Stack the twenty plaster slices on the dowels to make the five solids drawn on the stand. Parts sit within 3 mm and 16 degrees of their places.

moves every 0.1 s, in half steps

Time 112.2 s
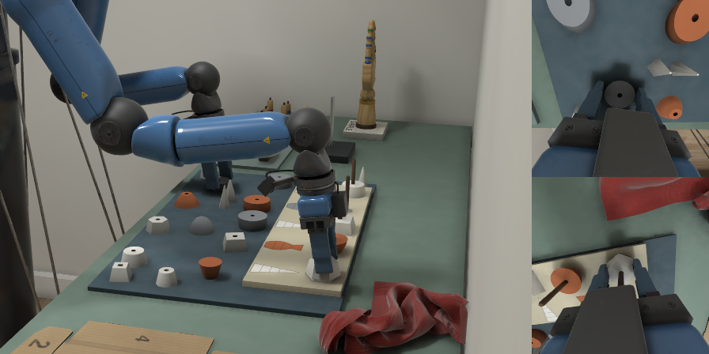C519 R526645564517598496477500403045e438591584 L476649679516598493460500408053e391599708

R500506500
L500498500500500500494
hold
L500500500500500500494
hold
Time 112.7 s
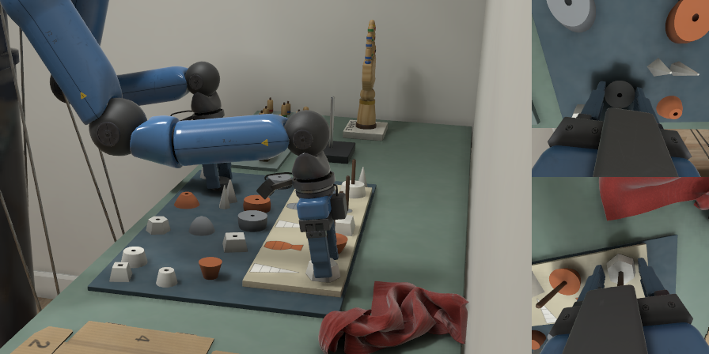C519 R526646564517598496477500403061e438591584 L476649679516598493460500408052e391599708

hold
hold
R489496502 L499490498
R475494506 L502482499
R456492516501498502500 L512470493
R437490528501498502494 L528460485500498500500
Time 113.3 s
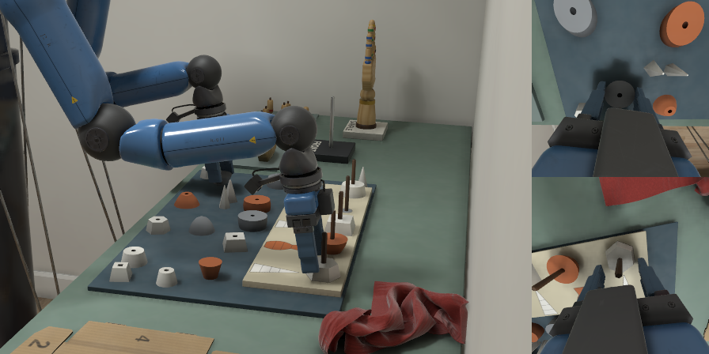C519 R519644567517598496477500403061e433594585 L478644678516598493461500408052e393600708

R422488542500494500500 L547456473
R415488556500492500500 L565456464500496500500
R413486564498490501500 L578460455500494500500
R412484567499490503494 L587462450500492500500
R415484568501490502500 L590466448500492500500
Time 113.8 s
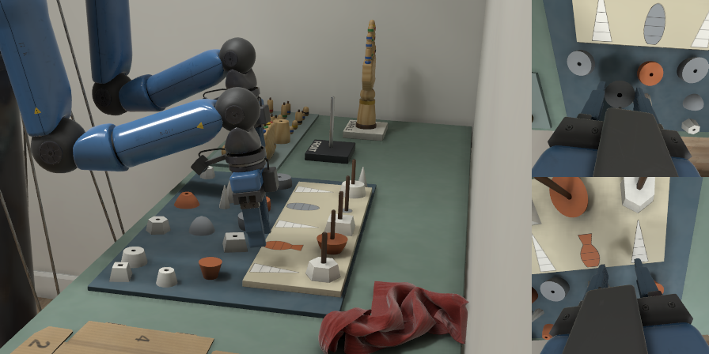C519 R496640583518598497485500401049e411602592 L498633666516598494466500406052e416603700

R416484570501490502500 L591468450500492500500
R414486571500490500500 L593472448500494500500
R414486571500490500500 L592476447499494498500
R414486571501490502500 L592478447499492498500
R414488571501490502500 L593480448499492498500
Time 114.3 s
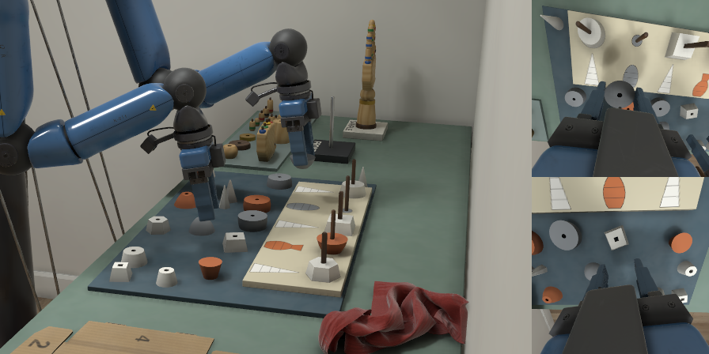C519 R473636602518598498495499400049e389603594 L524626652516599496472500404052e444598687

R416492570503490501500 L588486452499494498500
R417496567503490501500 L580492454499494498500
R424498560501490502500 L564496462
R437500549500492500500 L550498471500496500500
R456502535500494500500 L533500481
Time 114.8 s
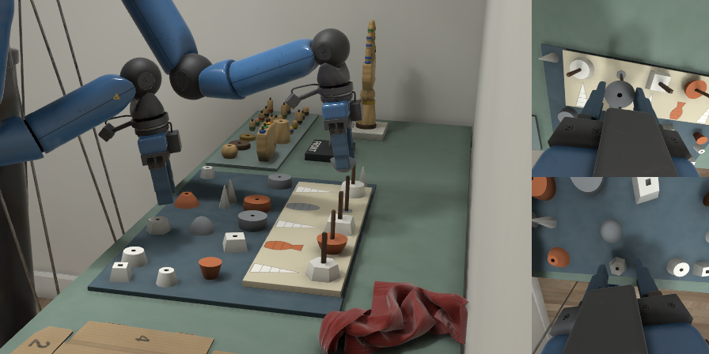C519 R453635617518598500503499400049e374601586 L542625641516599496477500403052e462589678

R473502522 L520500490
R489500512 L510500496499500498500
R496500505
hold
L500500500
hold
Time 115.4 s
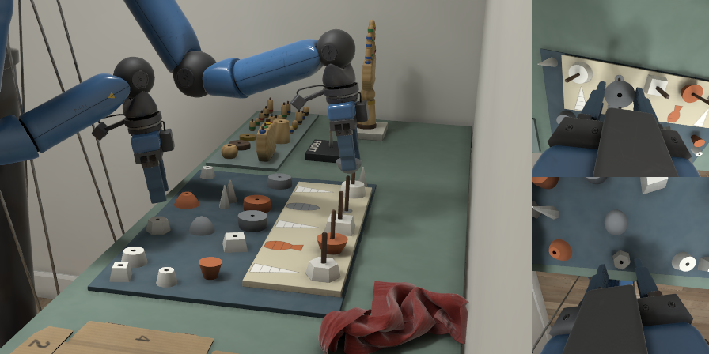C519 R450635620518598500504500400049e372600583 L544625640517598496477500403052e464587676

hold
hold
R500510500 L498504501
R500524500 L497508499
R498536501 L497512499
R498544501 L500518500
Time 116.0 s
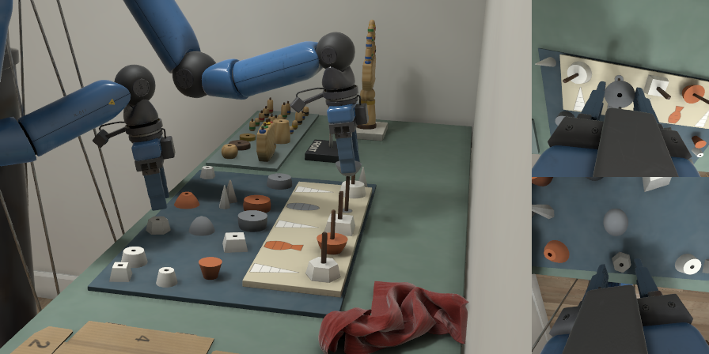C519 R451639620518598500504500400049e371600583 L543626640517598496477500403052e464587677

R500544500 L500540500
R500538500500498500494 L500560500
R500526500 L500572500
R500514500 L500572500
L498550501
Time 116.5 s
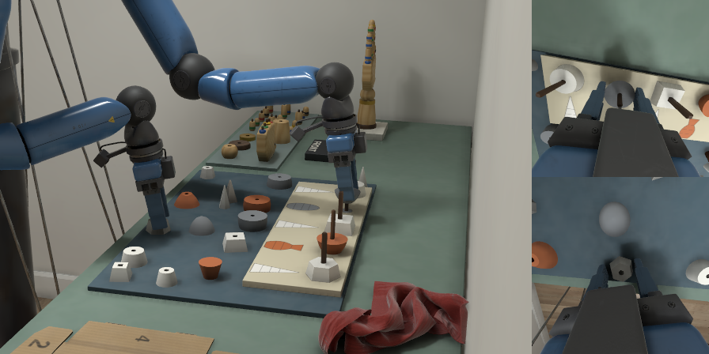C519 R450649620518598500505500400049e370599582 L544643640517599496477500403052e462589677

L498524501500500500516
R500500500500500500494 L500506500
L500500500
R500498500500500500494
hold
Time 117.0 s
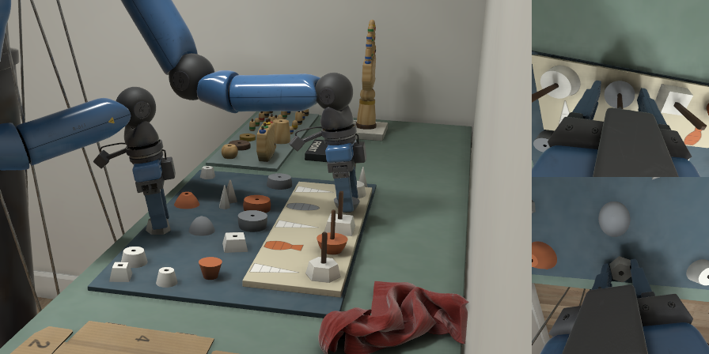C519 R450649620517598500505500400036e370599582 L543646640517599496477500403068e462589678

hold
hold
R500500500500500500494
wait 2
R500490500 L494498502
R502480499 L483496503
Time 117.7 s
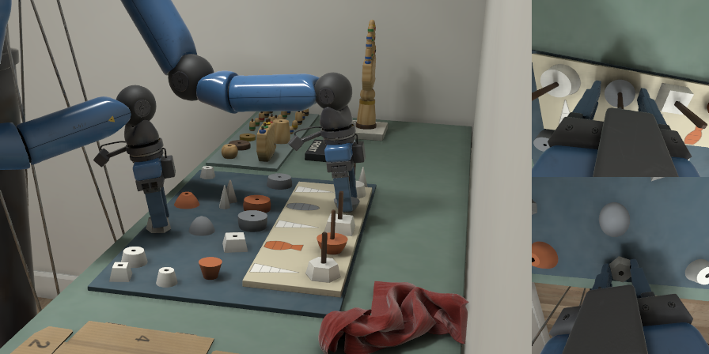C519 R451647620517598500505500400036e370600582 L542646641517599496477500403068e461589678

R514470491 L467492507
R529462479500502500500 L452488507
R549458462500506500500 L439486496
R566456451500508500500 L428484484
R578460444500508500500 L425480474
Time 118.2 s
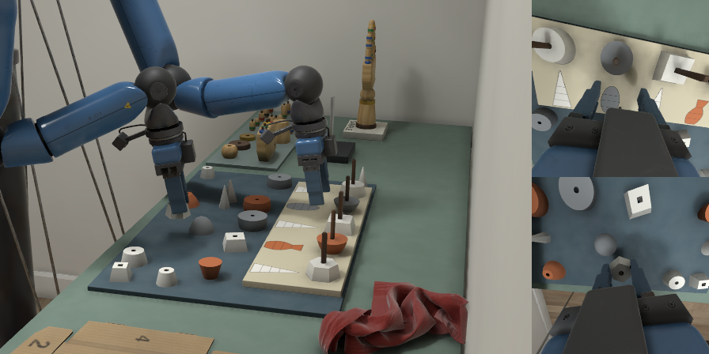C519 R461638612517598501501501400036e377602589 L529643640517598496477500403068e450595681

R583466440500508500500 L426476466
R585470437498510501500 L427476463
R585472437497510499500 L429478462
R588474437499510498500 L427482463
R588476437500510500500 L430486464
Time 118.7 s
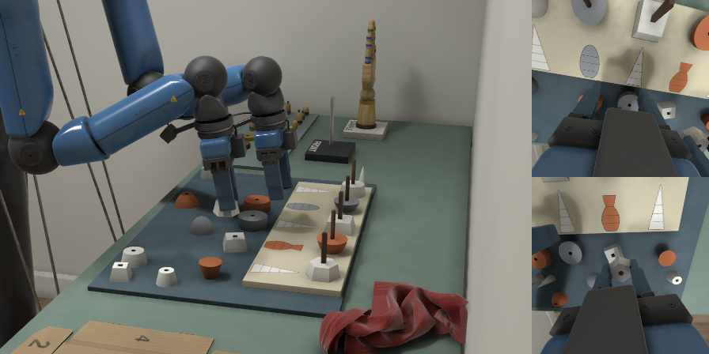C519 R487629593517599499491501400036e400603594 L506636629517598496477500403068e439599682

R587478436498510501500 L439492470
R588482437499510498500 L448498478
R588484437499510498500 L464500485
R586486438499508498500 L480500491
R585490439499508498500 L491502496
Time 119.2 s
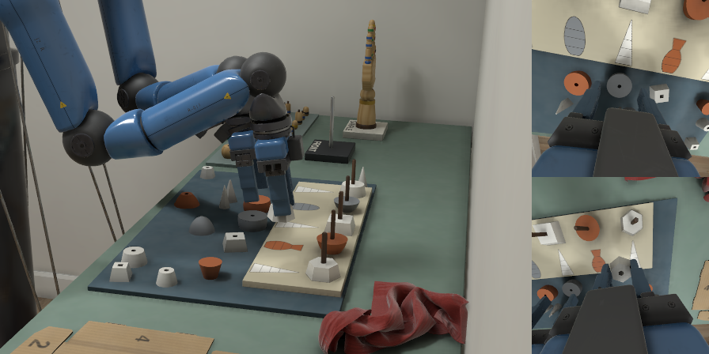C519 R511625575517599497483500401036e425597589 L496635625517598496477500403068e434600682

R580494443499508498500
R567496453499508498500
R550498464500506500500
R534500476500504500500
R520500487 L498498501
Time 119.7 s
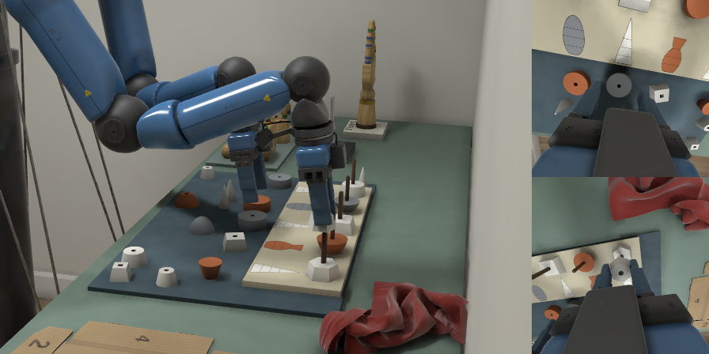C519 R525624565516599496477500403036e440589584 L496636624517599496477500403068e433600682

R508500495
hold
hold
hold
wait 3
R500502500 L498510501
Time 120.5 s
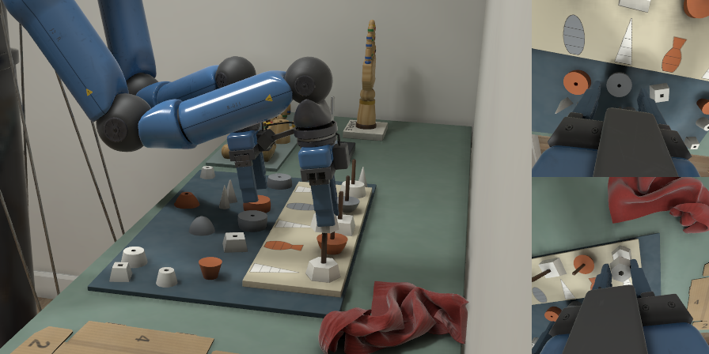C519 R526624564517599496477500403036e441589583 L496636625517599496477500403068e433600682

R500506500 L498522501
R500512500 L498536501
R500518500 L500546500
R500530500 L500544500
R500542500 L500536500500500500494
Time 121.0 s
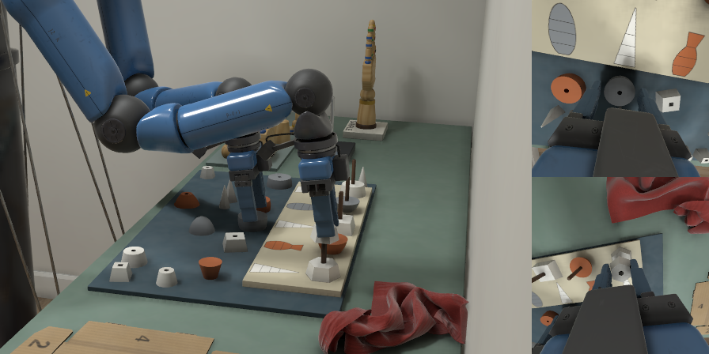C519 R526631564517599496477500403036e440589584 L496646625517599496477500403068e432601684

R500550500 L498524501
R500550500 L498514501
R500534500 L500506500
R500518500499500498516 L500502500499500498494
R500508500
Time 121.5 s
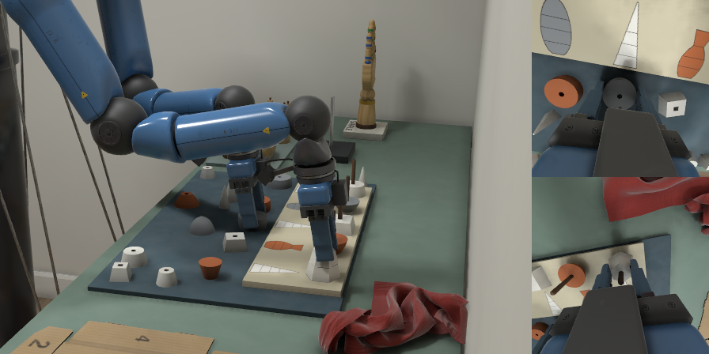C519 R526640564517598496477500403036e439590584 L496649625517598496477500403059e431601685

L500500500500500500494
hold
L500500500500500500494
hold
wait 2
R489496502 L500488500
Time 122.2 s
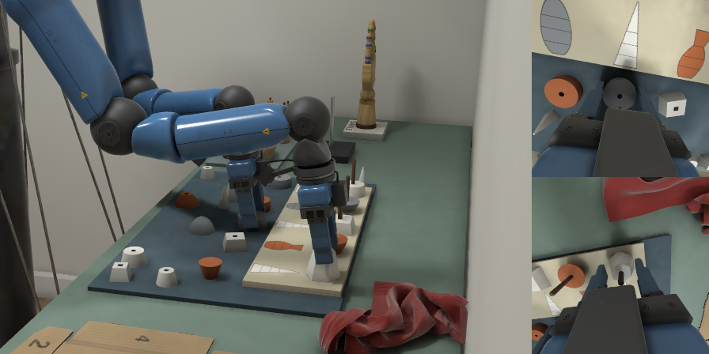C519 R526640564517598496477500403052e438591584 L496649625517598496477500403058e431601685

R477494505 L503476501
R457492515501498502500 L520458506
R442490525501496502500 L541444512
R433488544500490500500 L563440522
R431488563500482500500 L581442527
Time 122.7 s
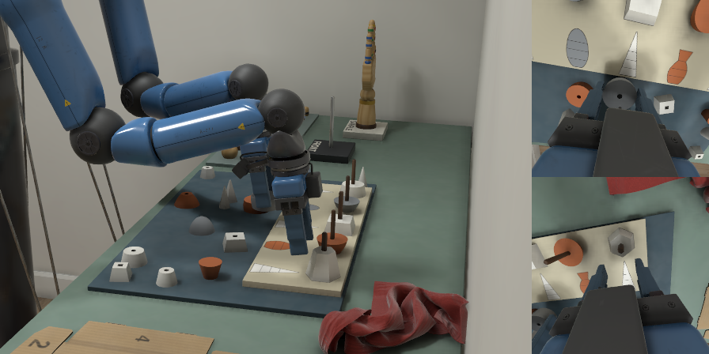C519 R514638570517598497481500402052e427596587 L504638627517598496477500403058e437600682

R433488573500480500500 L593448531
R437488576500480500500 L596456532
R438490577501478502500 L599466532
R438492574501478502500 L599472532
R443496567500482500500 L589480529
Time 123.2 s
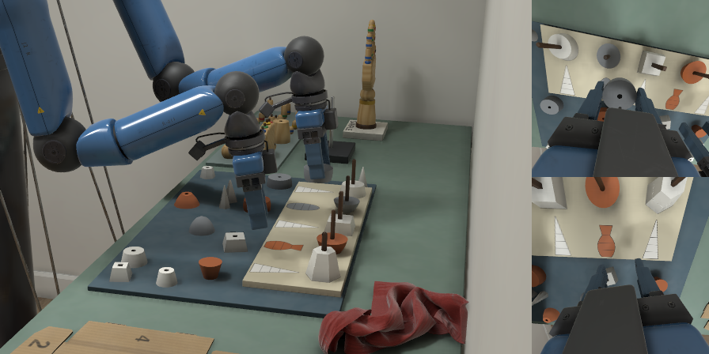C519 R496635590518598500501500400052e410602594 L531627636517599496477500403058e455592677

R450500555500484500500 L574488524
R465502539501488502500 L551494517
R479502523501494502500 L531498511
R489502509 L513500506
hold
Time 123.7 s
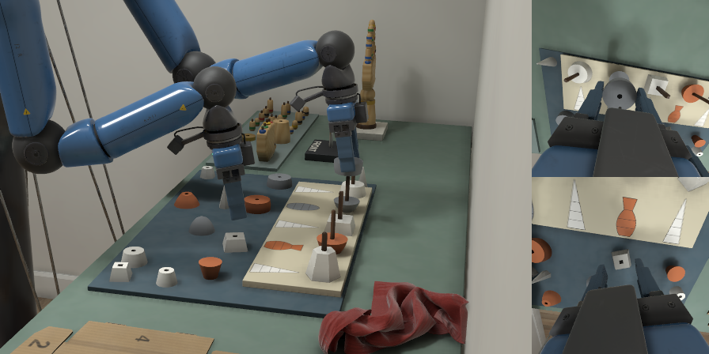C519 R488635600517598501510500400052e402603595 L543625640517598496477500403058e464587677

L500500500
hold
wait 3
R501510502500498500500 L499502498
R503522501 L499506498
R503536501 L500512500
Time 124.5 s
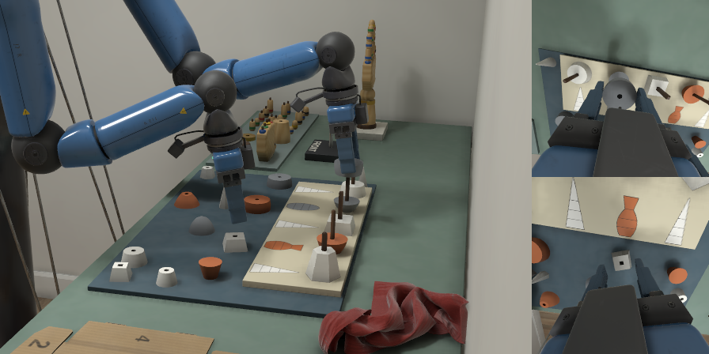C519 R488638600517598502511500401052e402603595 L544626640517598496477500403058e464587677

R500546500 L500518500
R500544500 L498530501
R500536500500500500494 L498540501
R500524500 L500548500
R500514500 L500548500
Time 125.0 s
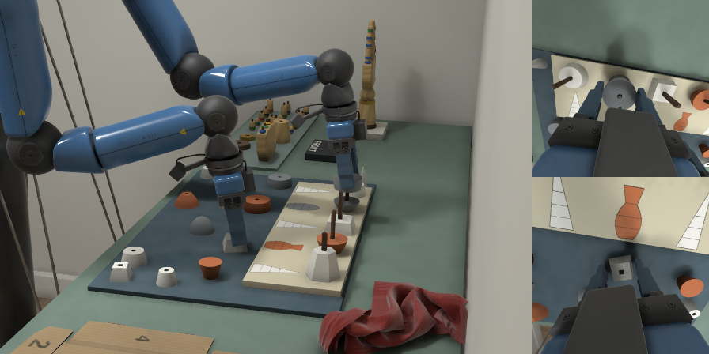C519 R488648600517599502510500401052e400603595 L543634640517598496477500403058e462588677

R500506500500500500494 L500534500
R498502501500500500494 L498518501500500500516
R498498501499500498494
R500498500499500498494
L500500500
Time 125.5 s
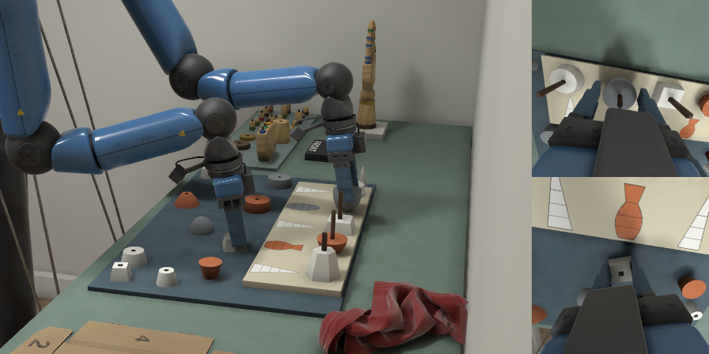C519 R488649600518598501510499401038e399603595 L543641640517598496477500403074e462589678

R500500500501500502494
R500500500501500502494
hold
hold
R500486500 L488496503
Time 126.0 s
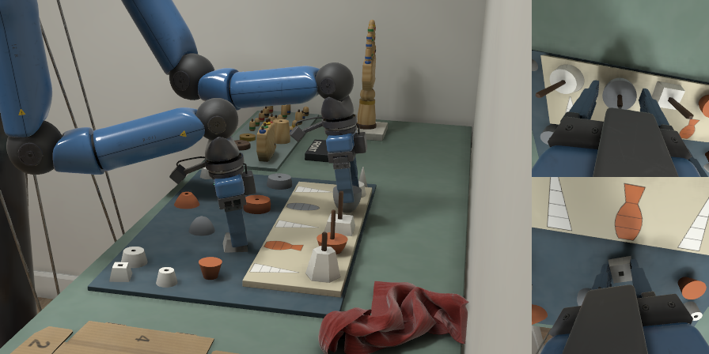C519 R488649600517599502510500401037e400603595 L544641640517598496477500403074e462589678

R504472502 L474494507
R521456508500502500500 L451492517500498500500
R545442514499506498500 L435490532500494500493
R568438521500512500500 L429490557500488500500
R584442528500518500500 L433488578500482500500
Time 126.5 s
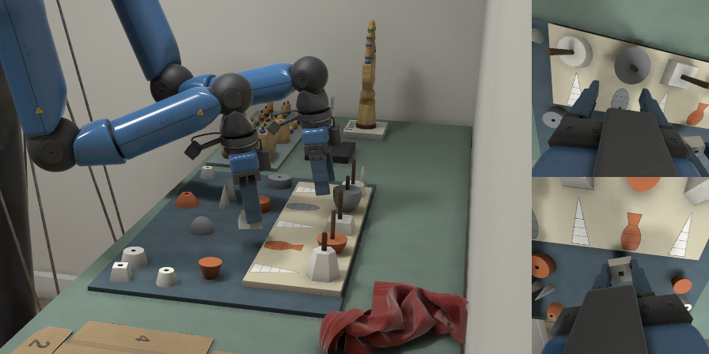C519 R497637603517598501506500400037e411602596 L530639648518598497482500402074e449596684

R595450530500520500500 L444488592500478500500
R596458529500520500500 L454488600501478502500
R599464530502520499500 L461490603501478502500
R599470530501520497500 L464492603501478502500
R591478528499518498500 L464494593501480502500
